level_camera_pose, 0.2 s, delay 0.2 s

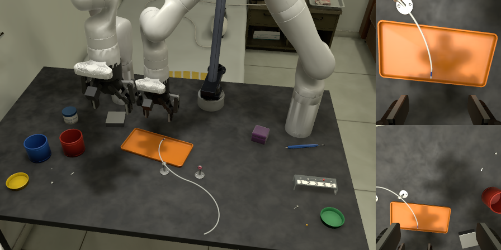R -195 623 793, 0 100 0, -96 0 27, 85. L -87 767 938, -1 100 0, -96 -1 27, 70. Camera 885, 1 65 76, 100 -1 0
R451656448500600500404500527085 L478692485499600500404499527070

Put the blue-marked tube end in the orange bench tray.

L478686484500600500404500527071
